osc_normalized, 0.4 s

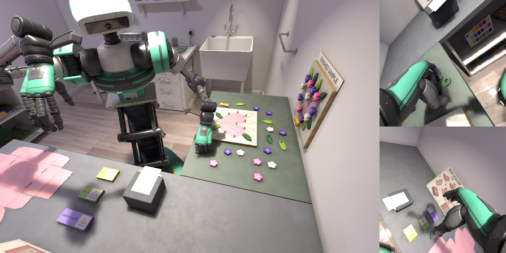R 487 -97 390, 0 0 -100, 100 0 0, 96, tips 15 -12 123, 21 106 124, 4 106 125, -13 107 122, -28 104 102. L 373 325 -2, -8 3 -100, -87 49 9, 12, tips 18 -28 106, 18 -64 107, 6 -44 72, -10 -40 63, -21 -39 57. Base. Camera 961 198 667, -75 10 -65, 19 98 -7

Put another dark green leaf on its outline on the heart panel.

[0.000, 0.000, 0.000, 0.000, 0.000, 0.000, -1.00, 0.000, 0.000, 0.000, 0.000, 0.000, 0.000, 0.000, 0.000, 0.000, 0.000, 0.000, 0.000, 0.000, 0.000, 0.000, -0.010, 0.020, 0.030, 0.000, 0.000, 0.000, 1.00, 0.001, -0.009, -0.001, 0.001, 0.011, -0.003, 0.000, -0.001, -0.024, 0.001, 0.001, -0.023, 0.003, 0.000, -0.008, 0.000, 0.000, 0.000]
